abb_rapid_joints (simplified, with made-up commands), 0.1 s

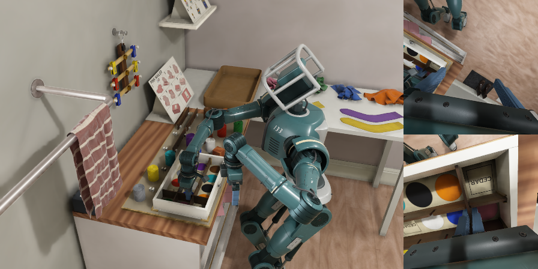R joints 83 -5 -92 60 -95 86 -93, 496 81 55, 0 0 -100, 36 93 0, 8. L joints 112 72 -82 115 -69 114 -132, 351 328 290, -1 -1 -100, 0 100 -1, 110. Torso joints 371. Base. Camera 561 1368 1210, -8 -84 -54, -100 9 0
T_ROB_R: MoveAbsJ [83.1,-4.9,-91.9,60.4,-95.4,85.7,-93.3], v10, fine, tool0;
T_ROB_R: g_MoveTo 8.1;
T_ROB_L: MoveAbsJ [112.3,71.9,-81.5,114.7,-69.3,113.6,-132.1], v10, fine, tool0;
T_ROB_L: g_MoveTo 110.0;
Set_torso [371.0];
Set_base [0.0,0.0,0.0];

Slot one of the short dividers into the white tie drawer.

T_ROB_R: g_MoveTo 16.0;
